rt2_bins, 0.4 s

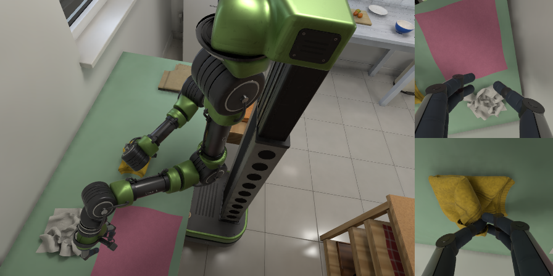R 418 118 222, 33 -15 -93, -5 98 -17, 0, tips 0 -5 142, 12 5 144, -12 8 145. L 376 496 325, 0 0 -100, 36 93 0, 32, tips 0 25 146, 12 -24 147, -12 -24 147. Base. Camera 92 625 1190, 2 -58 -82, -98 -16 9

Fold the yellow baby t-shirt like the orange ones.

0 128 133 110 116 133 126 255 128 128 128 128 128 128 128 128 128 128 128 128 128 128 128 191 128 128 128 128 128 128 128 128 128 128 128 128
